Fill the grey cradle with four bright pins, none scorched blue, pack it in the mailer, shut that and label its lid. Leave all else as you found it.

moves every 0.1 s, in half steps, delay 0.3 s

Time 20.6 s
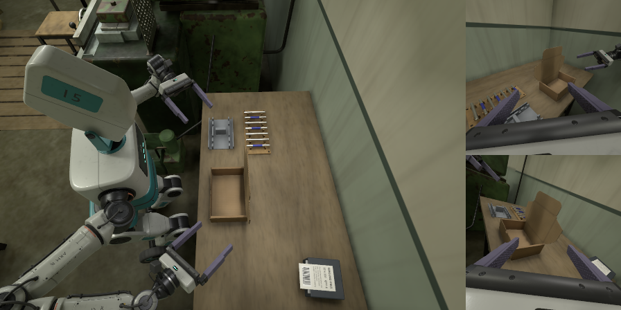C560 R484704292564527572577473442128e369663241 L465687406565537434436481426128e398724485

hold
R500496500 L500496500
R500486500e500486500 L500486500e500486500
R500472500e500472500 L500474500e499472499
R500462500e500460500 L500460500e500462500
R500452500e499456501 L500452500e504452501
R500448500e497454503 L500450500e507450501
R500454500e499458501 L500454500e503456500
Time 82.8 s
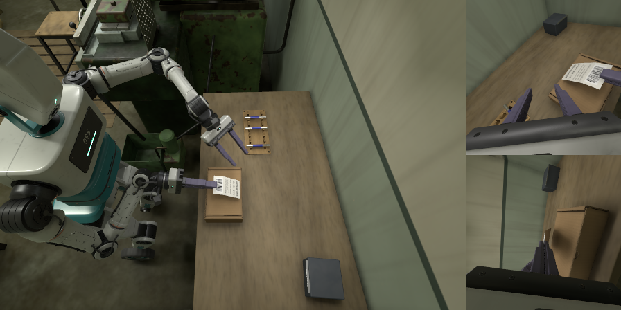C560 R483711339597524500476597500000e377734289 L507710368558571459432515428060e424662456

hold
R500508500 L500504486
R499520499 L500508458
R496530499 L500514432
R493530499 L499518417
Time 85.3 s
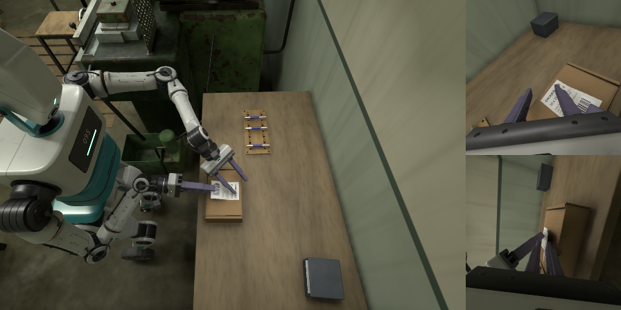C560 R480721339597524500476597500013e370734286 L507723343558571459432514428060e432669436

R449488469e472494457 L452488500
R454486461e483490443 L453504498
R465486467e498486443 L473518498
R479492479e505488459 L490520499
R490498490e504494482 L497512500
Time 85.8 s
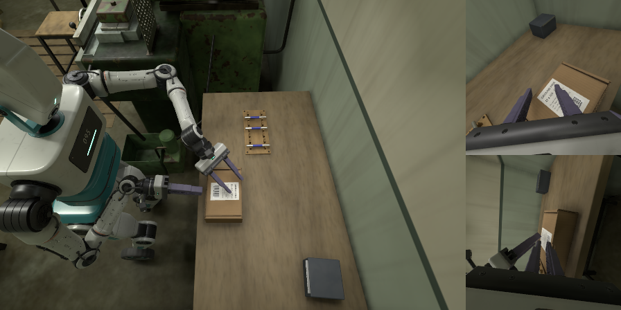C560 R467719335597524500476597500013e361734280 L500720343558571460432515428060e431668439

Re501500496 L494498500
L484482501
L472478500
L455492500
L458508500
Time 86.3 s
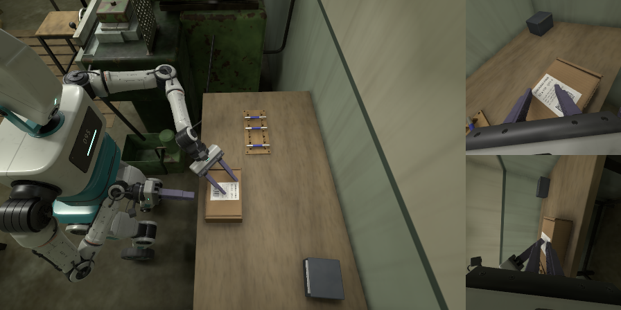C560 R461717330597524500476597500013e361732271 L496723343558571460432515428060e430669440

L475520500
L489520500
L497510500
L500504500
hold
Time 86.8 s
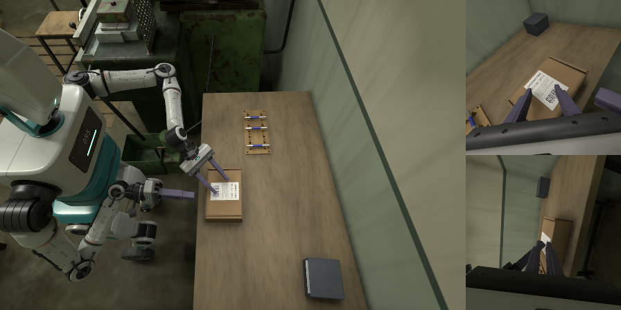C560 R461717330597524500476597500013e361732271 L487722343558571460432515428060e429670443

hold
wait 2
R506490472500512500540 L497472508500498500500
R512478444500524500540 L496444521499494501500e498464518
R513470428500532500540 L493438541496482501500
R513470419500536500540 L487452561493472504500
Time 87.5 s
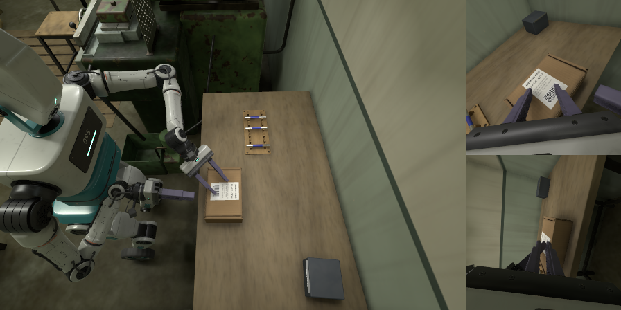C560 R461717330597524500476597500013e361732271 L487723343558571460432515428059e429671443

R513470417500538500540 L485458573490466504500
R512468415500538500522 L487462578490464504500
R512468415500538500500 L487462578490464504500
R512470418500538500500 L485464576493466504500e480478537
R509474432500532500500e539498523 L487470564493472504500
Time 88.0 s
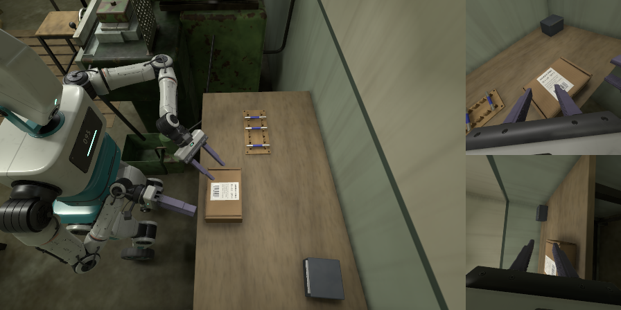C560 R465710311593524473477597507054e364734279 L484710355563570468447509416060e426665451

R507480451500522500500 L490478547496478504500
R504490473500512500500 L494488525499488501500
R500498492
hold
hold
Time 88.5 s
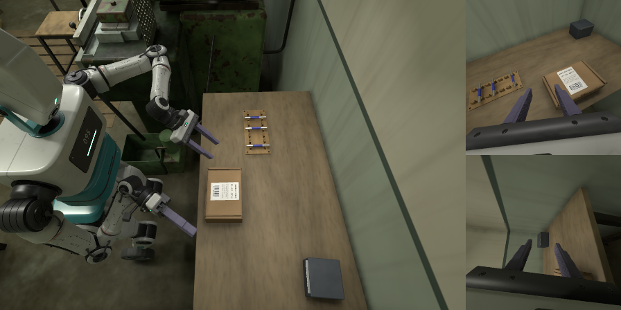C560 R468702291581524446480597514060e373734286 L480701374568570481473500404060e421661460

hold
hold
hold
R501500501
hold
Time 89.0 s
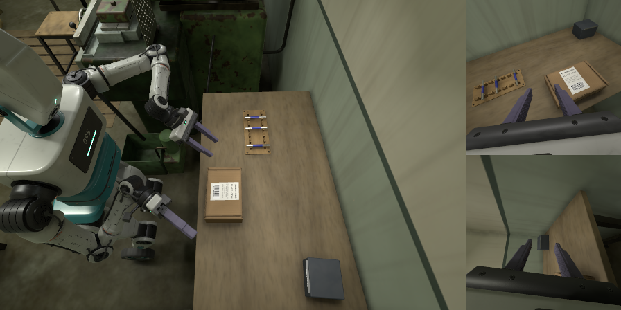C560 R468702290580525445480597514060e374734287 L480701375569571482474500403060e421661460

hold
hold
hold
hold
hold
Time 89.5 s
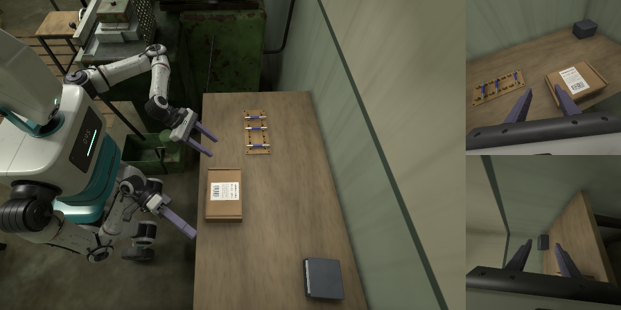C560 R468702290580525445480597514060e374734287 L480701375569571482474500403060e421661460

done
